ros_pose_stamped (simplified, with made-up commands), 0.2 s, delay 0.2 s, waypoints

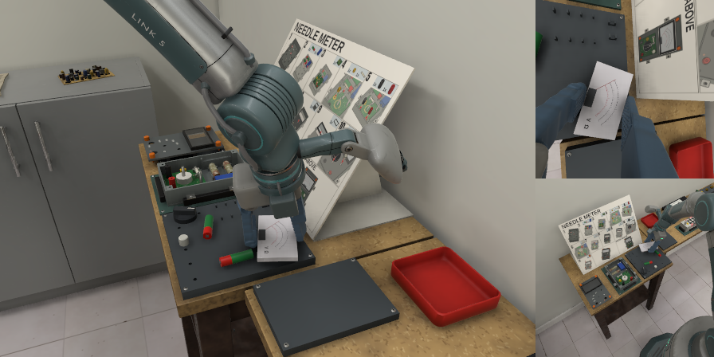R 601 -334 28, 34 20 -92, 82 -54 19, 58. Base. Camera 282 -766 431, 46 73 -50, 84 -55 -3
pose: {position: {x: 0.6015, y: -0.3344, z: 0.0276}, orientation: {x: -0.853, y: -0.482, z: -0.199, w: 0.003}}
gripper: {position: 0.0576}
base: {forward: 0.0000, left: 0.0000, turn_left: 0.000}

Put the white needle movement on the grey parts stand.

pose: {position: {x: 0.6020, y: -0.3348, z: 0.0263}, orientation: {x: -0.853, y: -0.482, z: -0.199, w: 0.003}}
gripper: {position: 0.0604}
base: {forward: 0.0000, left: 0.0001, turn_left: 0.000}
